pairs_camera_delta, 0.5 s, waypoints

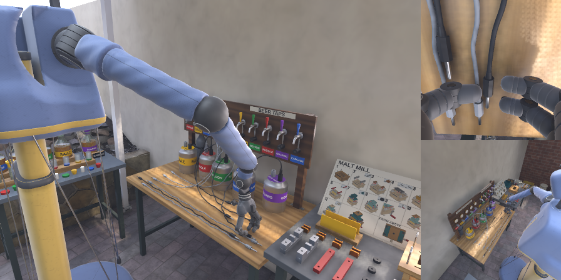R 187 454 1284, 12 98 16, 72 -19 66, 22, tips 0 -23 158, 15 22 159, -15 22 160. Base. Camera 845, 2 -95 -31

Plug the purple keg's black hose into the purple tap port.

position x=+22 y=+1 z=+23 rotation rx=-0.1 ry=+0.0 rz=+0.2 grip=-1 thumb thumb_x=+0 thumb_y=-1 thumb_z=+0 index index_x=+0 index_y=+1 index_z=+0 middle middle_x=+0 middle_y=+1 middle_z=+0 | base forward=+0 left=+0 turn_left=+0.0
